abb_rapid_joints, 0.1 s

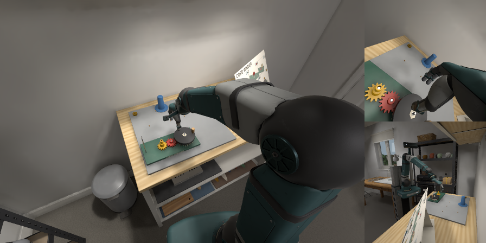R joints -15 2 121 20 0, 518 138 125, -1 -1 -100, 96 26 -1, 58, tips 15 9 125, 24 82 126, 6 84 126. Torso joints 476. Base. Camera 21 164 630, 70 -8 -71, -11 -99 0
MoveAbsJ [-14.9,2.0,121.3,20.0,-0.4], vmax, fine, tool0;
g_MoveTo 58.4;
Set_thumb [15.1,9.3,124.8];
Set_index [23.9,81.7,125.9];
Set_middle [6.1,83.8,125.6];
Set_torso [476.0];
Set_base [0.0,0.0,0.0];

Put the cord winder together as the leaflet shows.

MoveAbsJ [-18.4,9.1,113.4,20.7,0.2], vmax, fine, tool0;
g_MoveTo 53.2;
Set_thumb [15.1,17.3,123.8];
Set_index [23.9,79.7,124.9];
Set_middle [6.1,80.8,124.6];
Set_base [0.1,0.0,0.0];
